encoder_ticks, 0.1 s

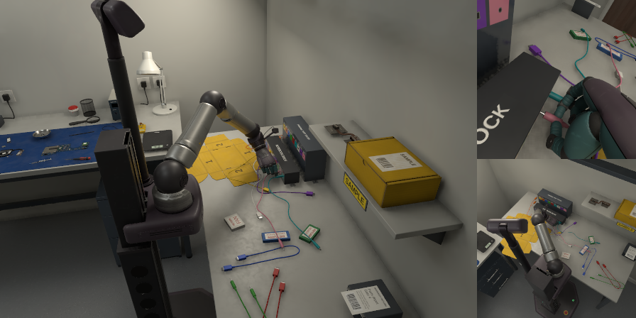R joints -55 66 -9 66 -32 74 157, 516 321 869, 30 -7 -95, 7 -99 9, 0, tips 17 37 106, 19 55 108, 7 45 62, -10 43 56, -22 42 51. Torso joints 727. Base. Camera 142 -1013 1819, 13 84 -53, 98 -17 -4
1420,2800,1941,2801,1683,2887,3836,0,17,37,106,19,55,108,7,45,62,-10,43,56,-22,42,51,727,0,0,2048

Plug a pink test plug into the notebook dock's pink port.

1429,2809,1940,2778,1682,2893,3825,0,21,56,93,24,36,93,7,44,63,-10,43,56,-22,42,50,727,0,0,2048
